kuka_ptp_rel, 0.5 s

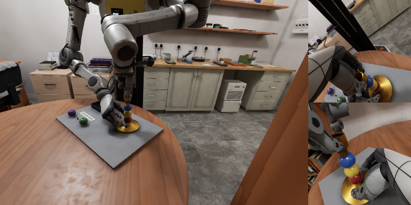R joints 11 17 -55 84 -15 -24 104, 539 46 43, 8 74 -66, 99 -14 -3, 27, tips 14 20 134, 17 80 135, 7 47 79, -11 44 70. L joints 67 26 -79 79 109 -88 -112, 539 56 161, 0 -1 -100, 99 11 0, 21, tips 15 -31 134, 25 -67 134, 7 -70 134, -11 -46 60. Torso joints 857. Base. Camera 1071 120 392, -90 8 -43, 5 100 6

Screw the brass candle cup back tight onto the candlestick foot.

R: PTP_REL {A1 -0.10, A2 -0.11, A3 0.06, A4 -0.17, A5 -0.16, A6 0.13, A7 -0.02}
R: GRIP(25.8)
L: PTP_REL {A1 3.31, A2 -5.31, A3 -6.31, A4 1.21, A5 -8.35, A6 -9.86, A7 -23.92}
L: GRIP(6.8)
SET_torso({t1 1.2})
